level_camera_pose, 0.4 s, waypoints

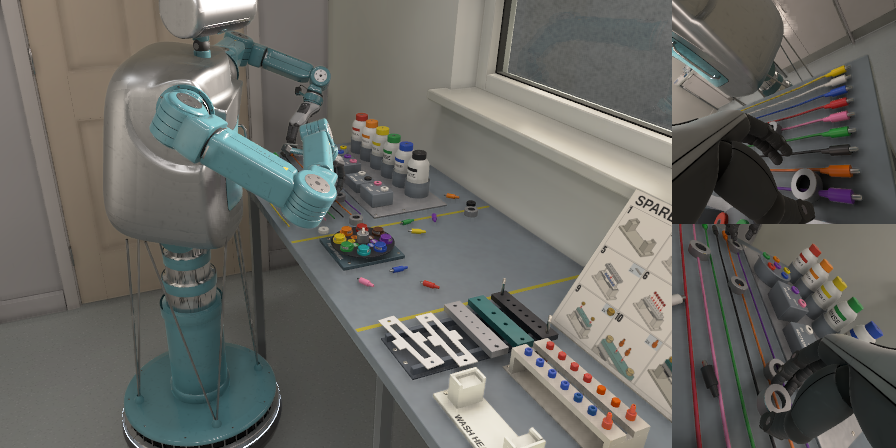R -6 677 1534, 0 100 0, 46 0 89, 28, tips 15 25 125, 25 68 126, 6 69 125. L -110 679 1916, 0 100 0, 48 0 88, 55, tips 15 -12 125, 24 -82 126, 6 -82 125. Base. Camera 725, 1 45 89, 100 -1 0
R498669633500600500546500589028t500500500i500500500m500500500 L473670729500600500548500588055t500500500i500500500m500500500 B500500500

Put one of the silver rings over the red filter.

R508667612500600500546500589014t502512497i499493498m500495498
